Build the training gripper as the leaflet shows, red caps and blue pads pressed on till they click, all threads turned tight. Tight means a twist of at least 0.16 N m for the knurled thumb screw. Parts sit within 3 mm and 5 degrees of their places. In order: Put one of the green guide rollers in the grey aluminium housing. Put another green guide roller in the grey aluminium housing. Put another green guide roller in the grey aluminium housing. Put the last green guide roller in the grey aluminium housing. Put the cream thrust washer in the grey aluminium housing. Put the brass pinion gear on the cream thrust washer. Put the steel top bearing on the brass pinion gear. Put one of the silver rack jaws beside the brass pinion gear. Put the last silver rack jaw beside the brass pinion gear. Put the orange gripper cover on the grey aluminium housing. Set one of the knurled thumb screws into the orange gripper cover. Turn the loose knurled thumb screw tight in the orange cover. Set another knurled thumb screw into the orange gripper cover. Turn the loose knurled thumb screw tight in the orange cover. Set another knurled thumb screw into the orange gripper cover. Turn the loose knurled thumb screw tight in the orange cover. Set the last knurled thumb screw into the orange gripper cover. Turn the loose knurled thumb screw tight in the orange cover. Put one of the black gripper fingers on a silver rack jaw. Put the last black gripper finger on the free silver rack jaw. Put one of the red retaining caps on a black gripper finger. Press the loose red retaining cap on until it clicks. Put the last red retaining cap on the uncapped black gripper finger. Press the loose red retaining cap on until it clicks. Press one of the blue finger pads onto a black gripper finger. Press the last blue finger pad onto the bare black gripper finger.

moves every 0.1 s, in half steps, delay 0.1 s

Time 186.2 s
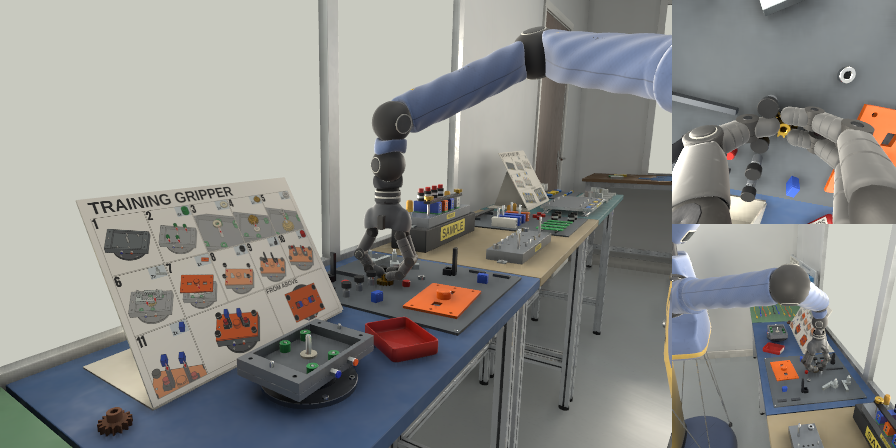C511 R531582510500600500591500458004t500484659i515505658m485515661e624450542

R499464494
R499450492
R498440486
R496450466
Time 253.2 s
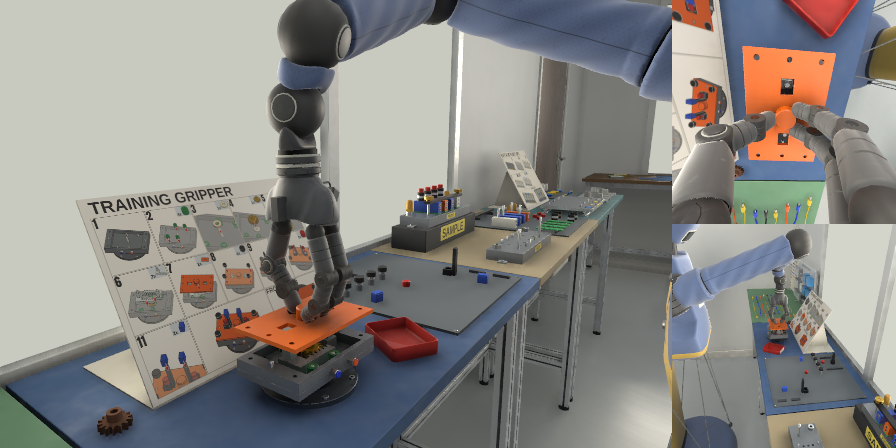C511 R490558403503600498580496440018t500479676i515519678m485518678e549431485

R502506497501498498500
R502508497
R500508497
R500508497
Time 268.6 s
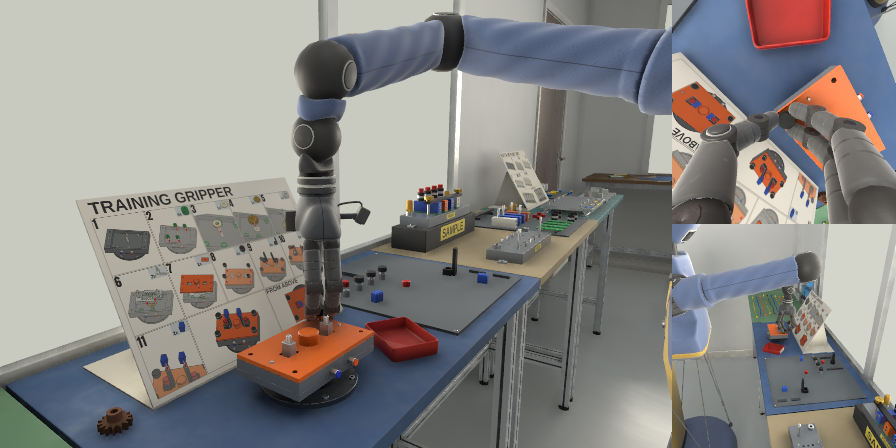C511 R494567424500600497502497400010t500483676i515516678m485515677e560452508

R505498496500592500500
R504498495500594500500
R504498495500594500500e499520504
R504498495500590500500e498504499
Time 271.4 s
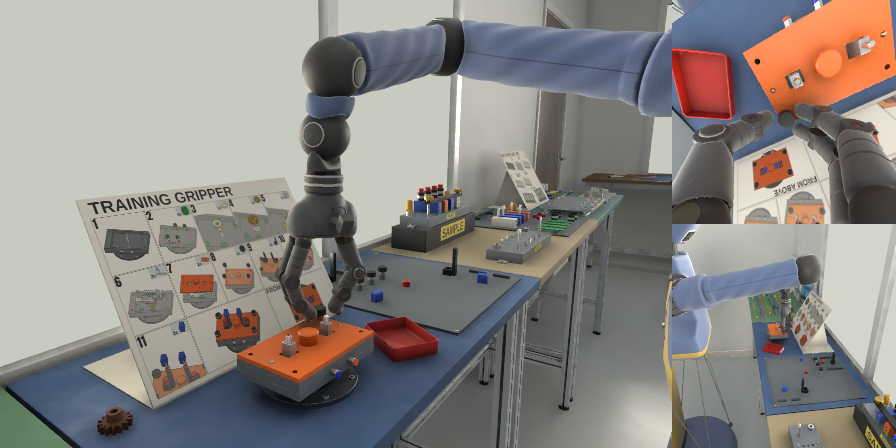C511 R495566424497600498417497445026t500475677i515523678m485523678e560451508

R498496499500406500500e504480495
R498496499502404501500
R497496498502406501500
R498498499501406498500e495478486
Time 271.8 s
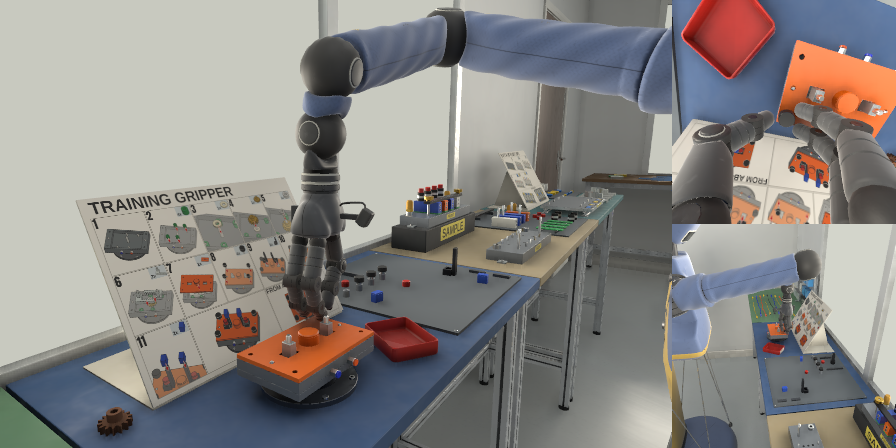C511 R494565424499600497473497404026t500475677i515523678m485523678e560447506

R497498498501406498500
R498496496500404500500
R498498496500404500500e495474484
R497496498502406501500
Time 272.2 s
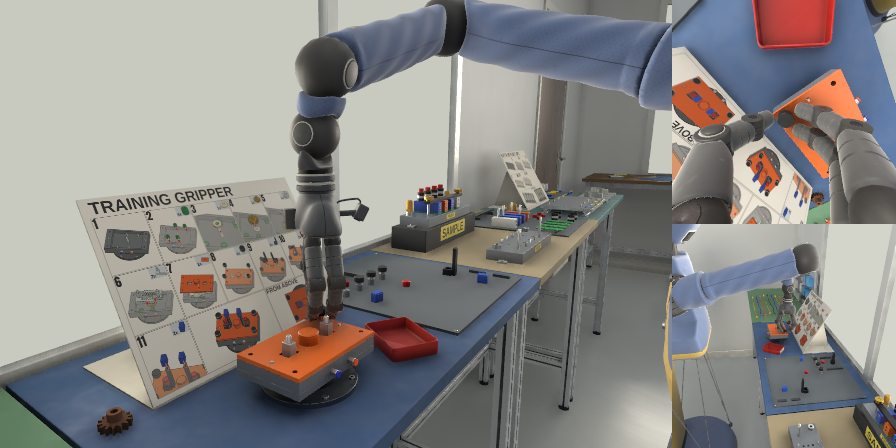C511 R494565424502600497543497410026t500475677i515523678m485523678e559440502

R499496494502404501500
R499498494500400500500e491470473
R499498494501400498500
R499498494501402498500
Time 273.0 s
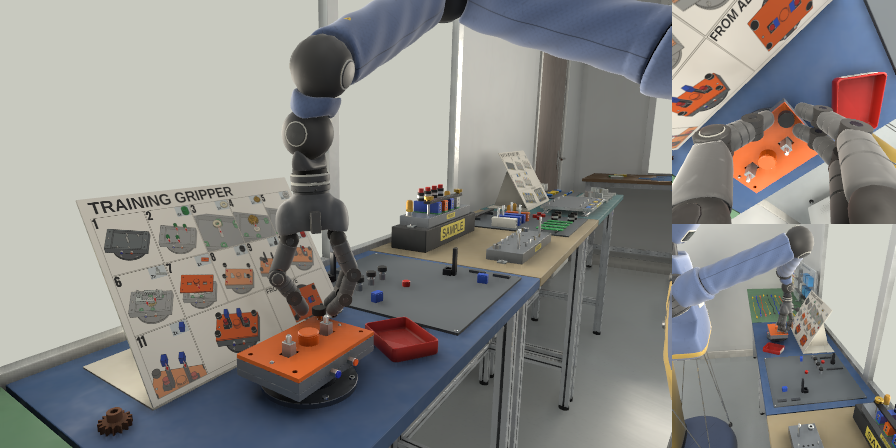C511 R493565423504600502594496535026t500475677i515523678m485523678e556426491

R502496494500402500500
R504496495500402500500
R504496495500400500500e503468477
R504498498500400500500
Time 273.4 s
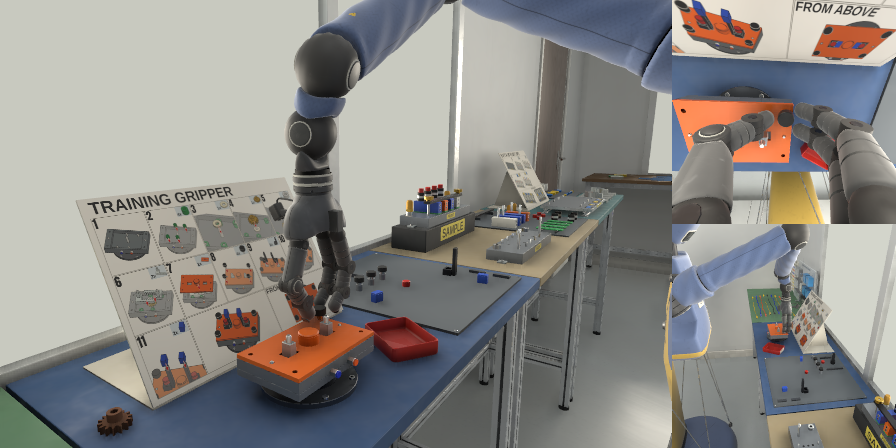C511 R494565423502600504545496589026t500475677i515523678m485523678e557418485

R502498497500400500500
R502500497500400500500e503474480
R504500498500400500500
R504500498500400500500
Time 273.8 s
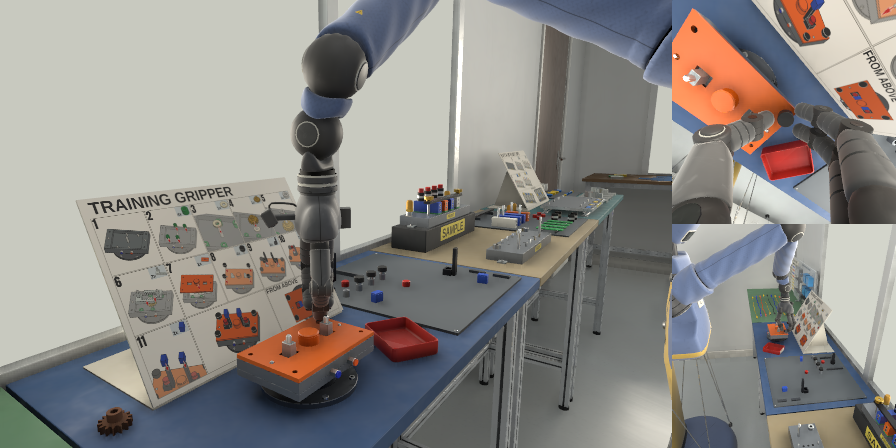C511 R494565423499600504472496596026t500475677i515523678m485523678e558411480

R503502500500410500500t500505500i500496500m500496500e505478484
R501500498500446500500
Rt500505500i500496500
Rt500505500i500496500m500496500
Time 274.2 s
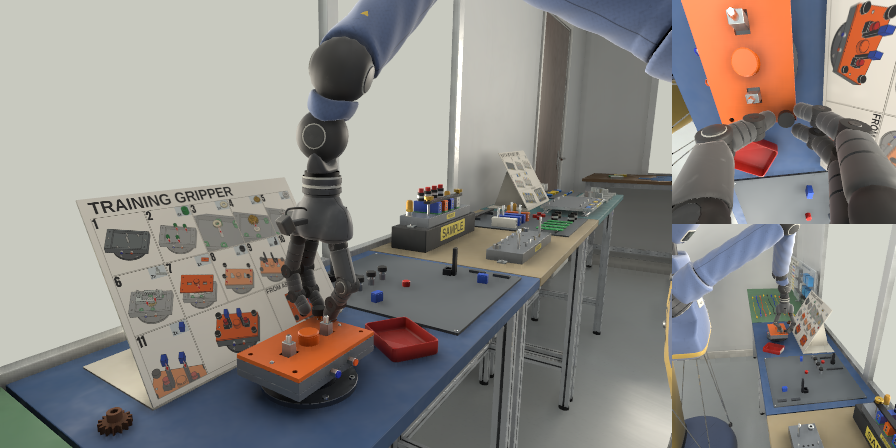C511 R495566423498600503428496569019t500479677i515520678m485520678e559408477

Rt500505500i500496500
Rt500501500i500496500m500496501
Rt500499500i500501500m500496501
Ri500501500m500496500
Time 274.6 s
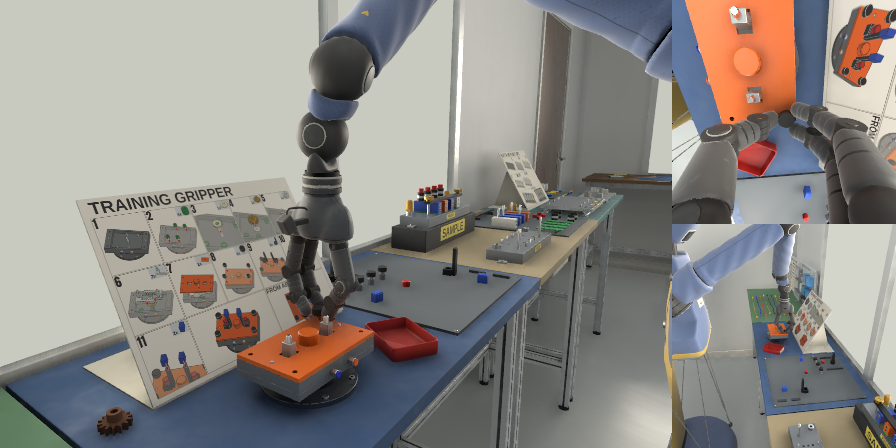C511 R495566423498600503428496569014t500481677i515518678m485517678e559408477

Rt500505498i500497499m500498499
Rt500511496i500492497m500496497
R500498497500508500500
R500498497500544500500t500509497i500494498m500496498
R498498496500580500500t500510496i500493498m500494498
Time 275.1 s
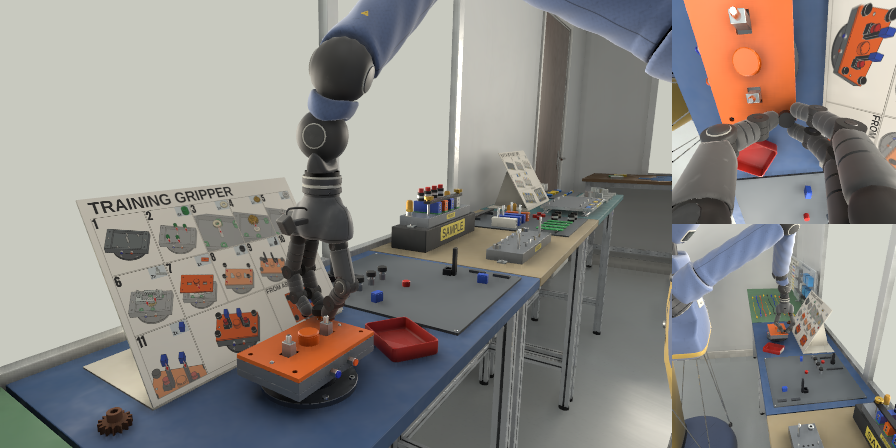C511 R495566423498600503433497574011t500483676i515517678m485515677e558409478

R497498498502596501500t500511496i500492498m500493498
R497498498502602501500t500513495i500490497m500492498e491532521
R497498498500602500500t500515494i500489496m500491497
R496498499500602500500m500492497
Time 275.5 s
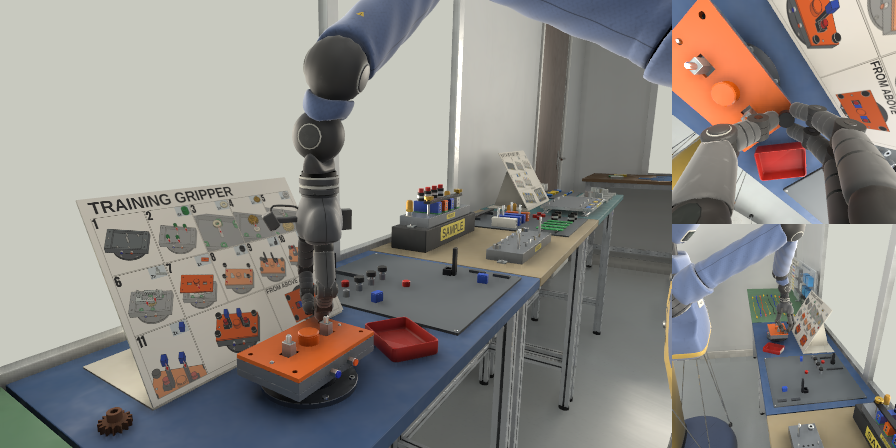C511 R494566423500600504498496600010t500483677i515516678m485514677e557416483

R497498500500602500500e494534524
R497498500502600501500
R497498500502602501500
R499498502500602500500
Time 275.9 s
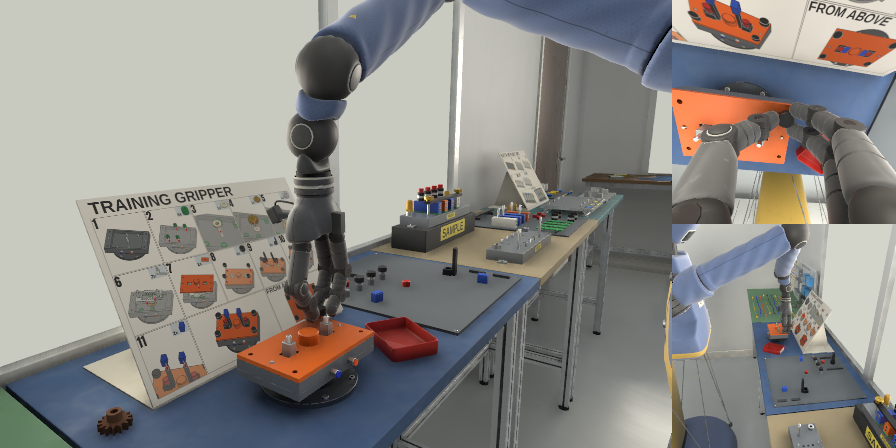C511 R493566423502600503568496574010t500483676i515516678m485514677e556424489

R499498502500602500500e502538530
R500498503500602500500
R500498503500600500500e504536528
R500498503500598500500
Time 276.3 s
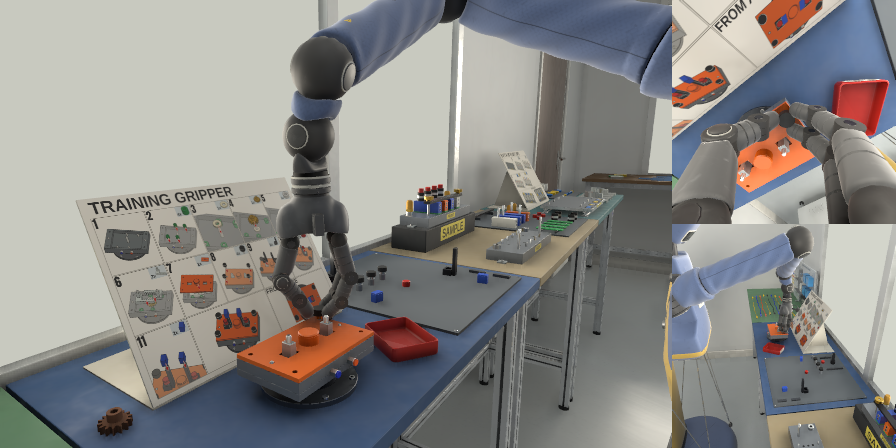C511 R493566423503600500600497506010t500483676i515516678m485514677e557431495

R503498502500598500500
R503498502500598500500e508534526
R504498501500596500500
R504498501500596500500
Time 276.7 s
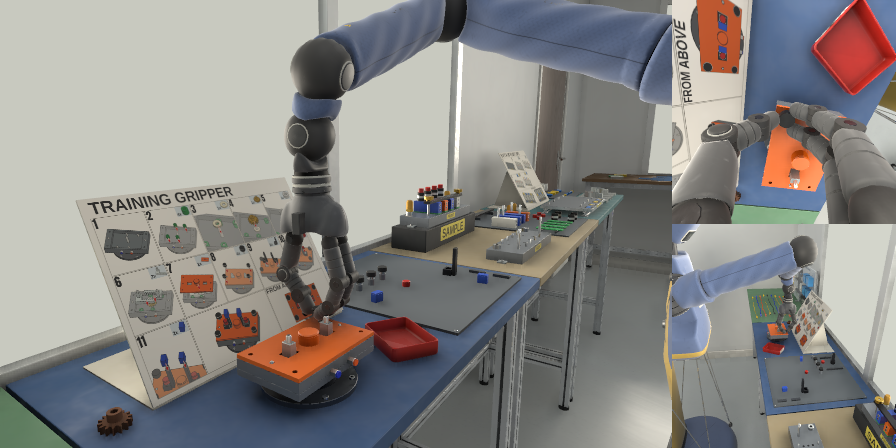C511 R493566424503600498578497437010t500483676i515517678m485515677e559439501

R506498499500596500500e507532523
R506498499501596498500
R504498498501596498500
R505498496500596500500e505528516
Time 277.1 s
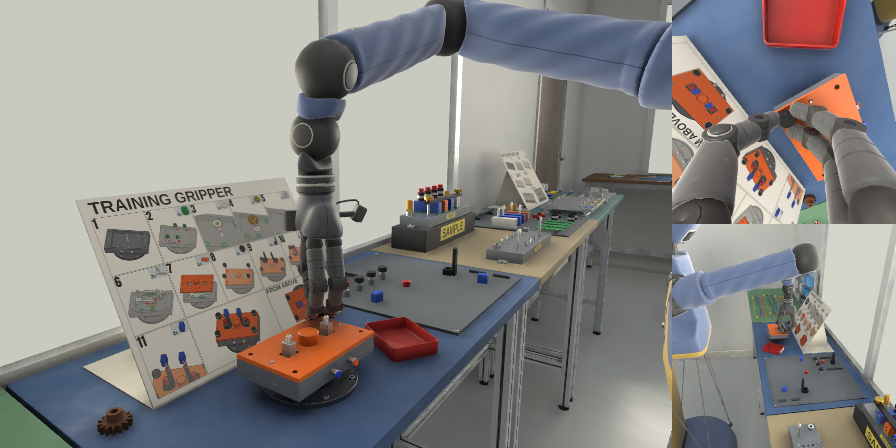C511 R494566424501600497516497401010t500484676i515517678m485515677e560445505

R505498496500594500500
R505498496500594500500
R504498495500592500500e499524507
R504498495500592500500
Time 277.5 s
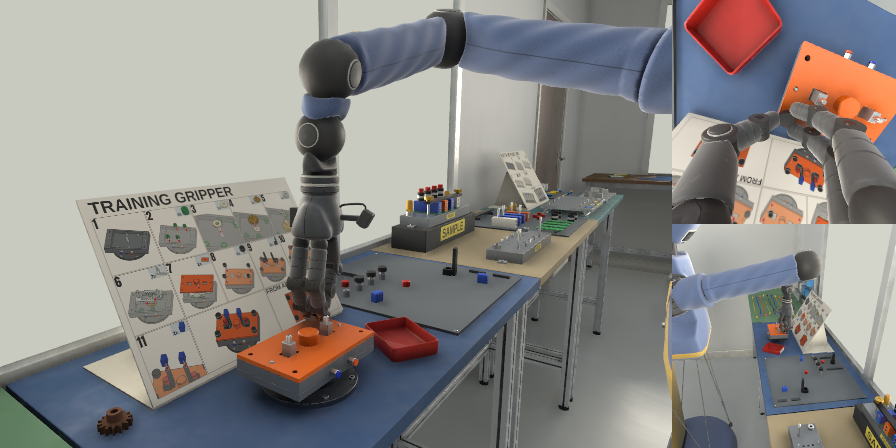C511 R494566424498600497448497414010t500484676i515517678m485515677e560450508

R502498494500594500500
R502498494500592500500e494520501
R502498494500592500500
R501498493500592500500
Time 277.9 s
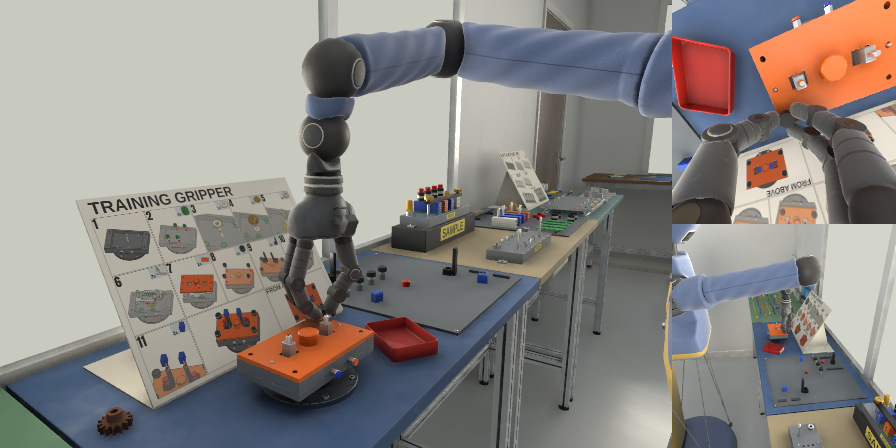C511 R495566424497600499405497467010t500484676i515517678m485515677e559454508

R499498494500576500500e494514498
R498498496500538500500
hold
hold
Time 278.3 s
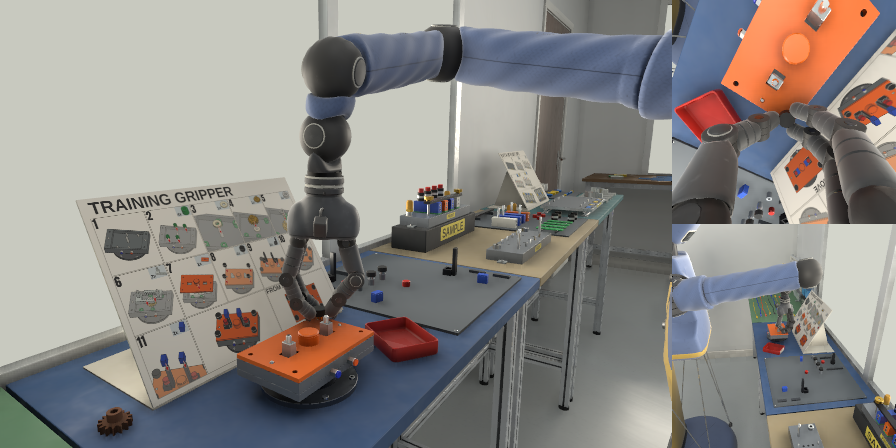C511 R495566423497600501401497510010t500484676i515517678m485515677e559456508

Rt500511495i500491496m500493497
R500498497502500501500t500504498i500496499m500497499
Rt500499500i500501500m500501500
Rt500498500i500502500m500502500
Rt500497500i500504500m500504500
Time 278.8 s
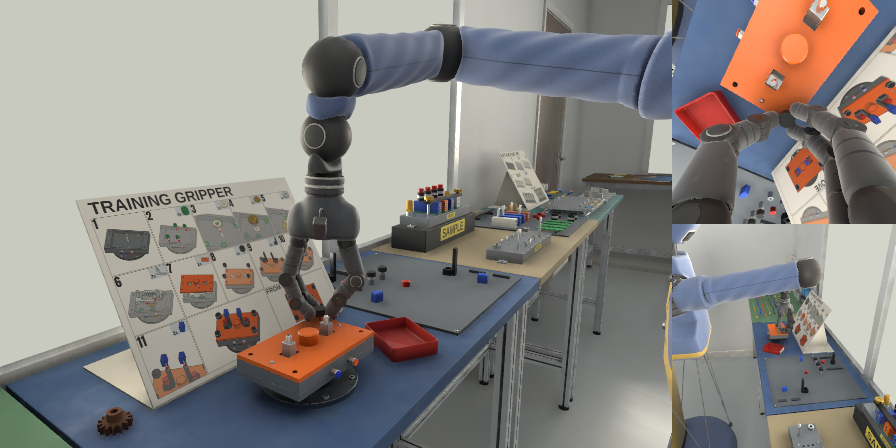C511 R495566423496600501401496511013t500481677i515518678m485516677e558456507

Rt500497500i500505500m500505500
Rt500494500i500506500m500507500
Rt500496500i500503500
Rm500503501
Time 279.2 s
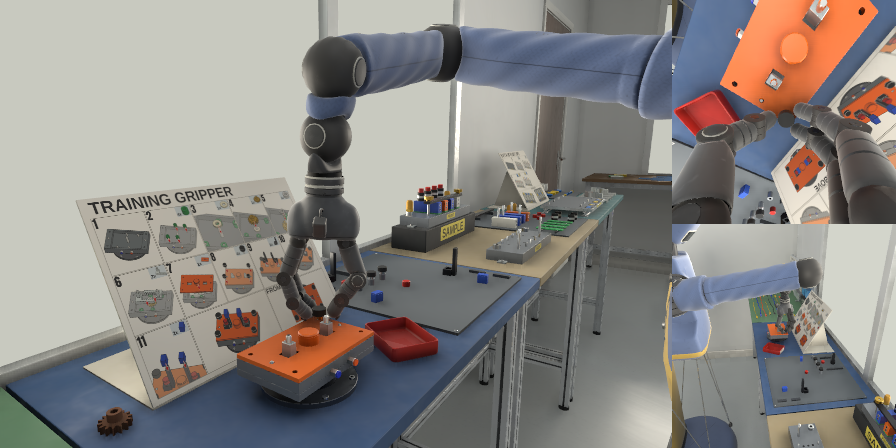C511 R495566423496600501401496510024t500476677i515523678m485522677e558456507

hold
R500496497500496500500
R501494498500464500500
R500494500500430500500
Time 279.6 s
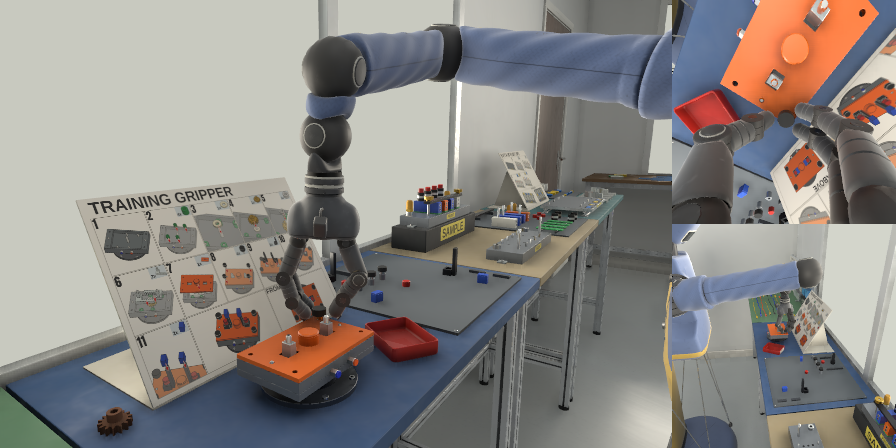C511 R495566424496600501400496500025t500476677i515523678m485523678e559455508

R500494500501412498500e508484503
R500494500501406498500
R498494499500406500500e507480501
R498496499500408500500
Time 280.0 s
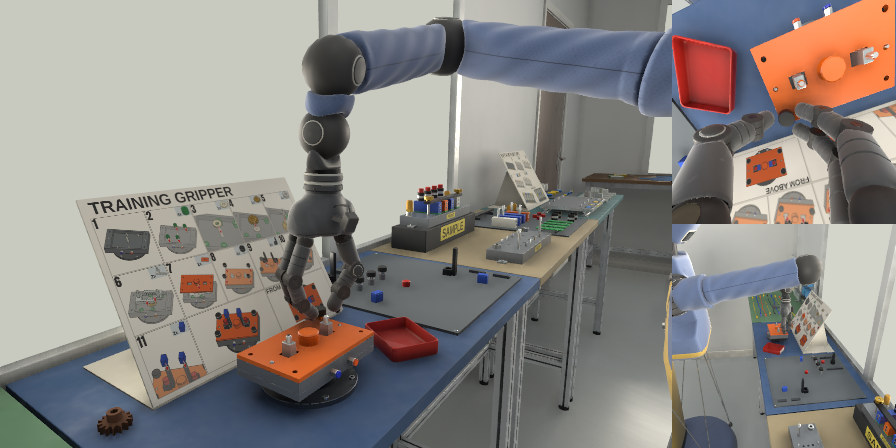C511 R495565424497600498423497437025t500476677i515523678m485523678e560451508

R499498502500408500500
R498498499500408500500e501482493
R498498499500408500500
R498498496503406500500
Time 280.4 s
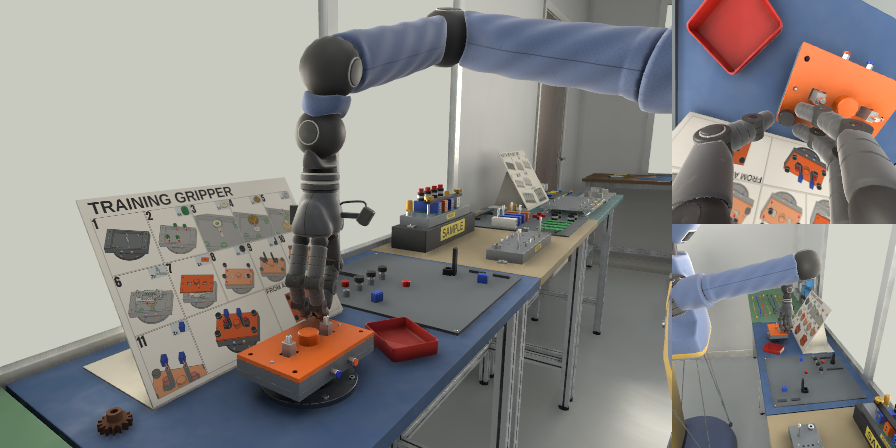C511 R494565424499600497481497402025t500476677i515523678m485523678e561447506

R497498498503404500500e494478485
R497496498500404500500
R498498496500404500500e497472485
R498498496500404500500
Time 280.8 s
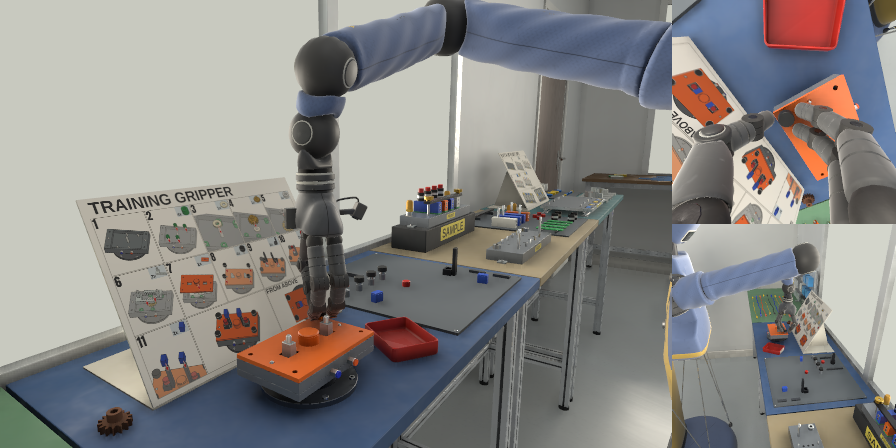C511 R494565424502600497551497414025t500476677i515523678m485523678e559441503

R499496494500404500500
R499498494500404500500e492470474
R498498496502402501500
R499496494502402501500
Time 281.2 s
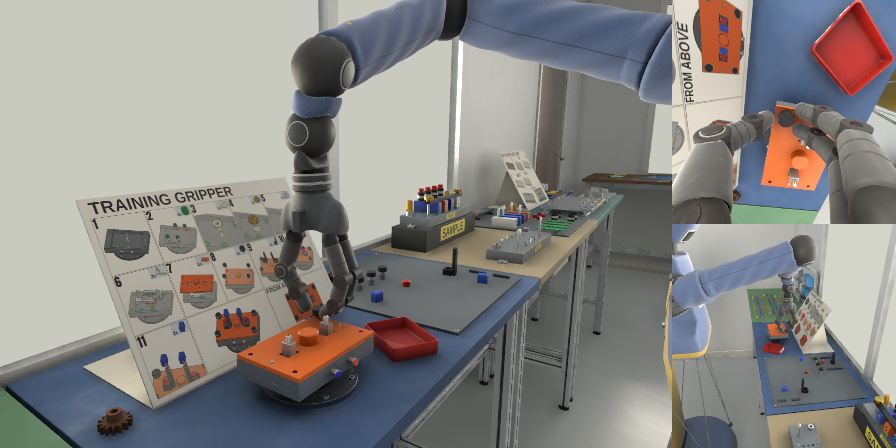C511 R493565424503600499595497470025t500476677i515523678m485523678e558433497

R501496493500402500500
R501498496501400498500e494468472
R501498496501400498500
R502498494500398500500e496466472
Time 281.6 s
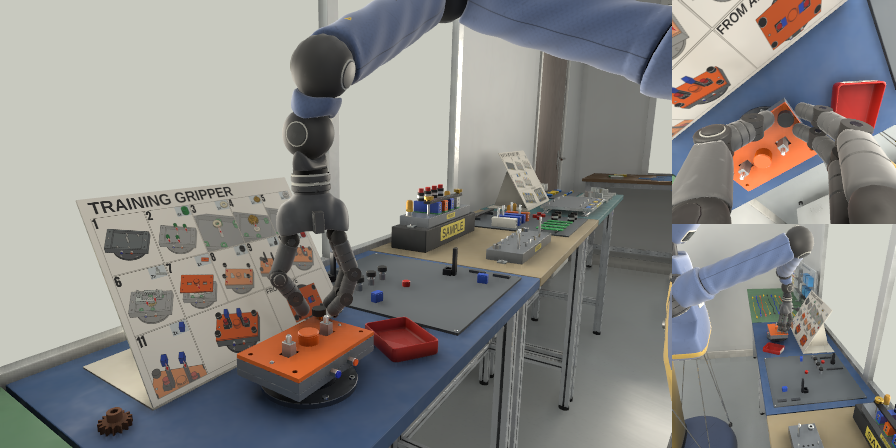C511 R493565423504600502590496543025t500476677i515523678m485523678e556426491

R502498494500398500500
R504498495500400500500
R504498495500400500500e504468478
R504498498500398500500
